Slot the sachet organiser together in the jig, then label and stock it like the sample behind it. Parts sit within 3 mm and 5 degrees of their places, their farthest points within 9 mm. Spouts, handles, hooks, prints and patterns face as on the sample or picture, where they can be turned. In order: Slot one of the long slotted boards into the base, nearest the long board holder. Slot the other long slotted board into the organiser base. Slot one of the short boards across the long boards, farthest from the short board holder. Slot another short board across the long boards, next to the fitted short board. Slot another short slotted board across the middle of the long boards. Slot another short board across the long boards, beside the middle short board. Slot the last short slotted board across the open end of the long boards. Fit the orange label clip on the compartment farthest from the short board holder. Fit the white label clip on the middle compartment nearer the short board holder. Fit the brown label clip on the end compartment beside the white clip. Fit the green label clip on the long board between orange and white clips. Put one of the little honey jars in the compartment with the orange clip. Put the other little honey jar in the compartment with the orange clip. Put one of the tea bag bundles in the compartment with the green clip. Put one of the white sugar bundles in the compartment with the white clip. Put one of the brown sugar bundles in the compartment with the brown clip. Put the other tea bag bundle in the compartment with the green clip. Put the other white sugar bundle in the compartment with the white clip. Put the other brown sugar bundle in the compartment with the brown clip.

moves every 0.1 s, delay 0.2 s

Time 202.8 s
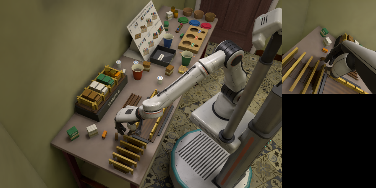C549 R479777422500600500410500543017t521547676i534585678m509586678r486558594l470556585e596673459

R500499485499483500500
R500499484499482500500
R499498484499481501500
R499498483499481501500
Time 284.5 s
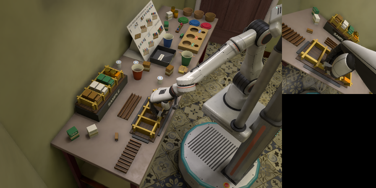C549 R525778455509600496410510542013t521549676i533582678m509583678r486560579l469559572e636666488

R500505500500501502500
R501506501
R501506501500501501500
R501506501
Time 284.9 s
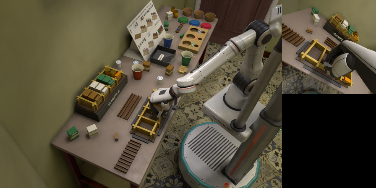C549 R525779454507600496410509543013t521549677i533582678m508583678r485561580l469559572e636666488

R501505500
R501504501
hold
hold
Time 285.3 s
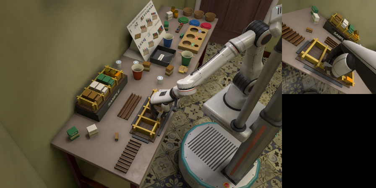C549 R525782454507600496410508544013t521549677i533582678m508583678r485561580l469559572e635666487

hold
R500502501t502518494i499491497m500491496
R500506501500500499500t502521493i499489497m500490495
R500508501
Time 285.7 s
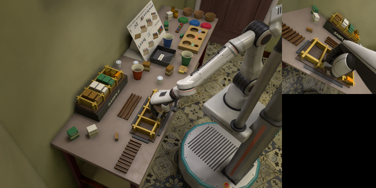C549 R525782454507600496410508544013t521549676i533582678m509583678r485561580l469559572e634666487

R500507501
R501506501
R501508501
R502509501500500499500
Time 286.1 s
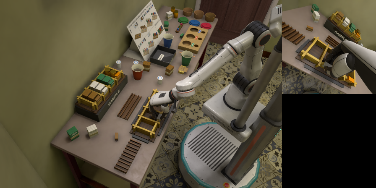C549 R525784455507600496411509544012t521549676i534581678m509582677r485561580l469559572e633666486

hold
R502508501
hold
hold
